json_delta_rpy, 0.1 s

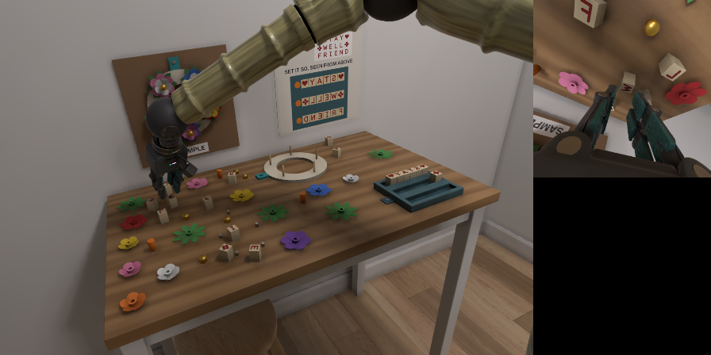R 919 238 840, 50 6 -87, -13 99 0, 28. Base. Camera 123 391 1235, 77 -44 -46, -53 -84 -9

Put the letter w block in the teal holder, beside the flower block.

{"arm": {"position": {"x": -0.7, "y": 0.1, "z": -3.6}}}
